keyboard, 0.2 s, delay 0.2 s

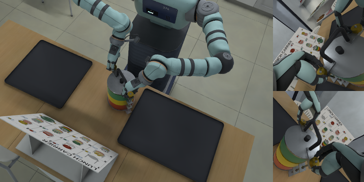R -29 942 662, 0 100 0, -43 0 -90, 18, tips 9 25 104, 20 56 105, 5 54 105. L 50 940 521, 0 100 0, 93 0 38, 22, tips 13 -22 105, 20 -56 106, 6 -57 106. Base. Camera 1125, 7 87 49, 100 -8 0

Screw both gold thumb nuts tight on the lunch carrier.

R> e10 x16 thumb 1 3 -3 index -1 -1 -1 middle 0 -2 -2 L> x19 thumb 1 -5 -4 index 0 3 -2 middle 0 3 -3
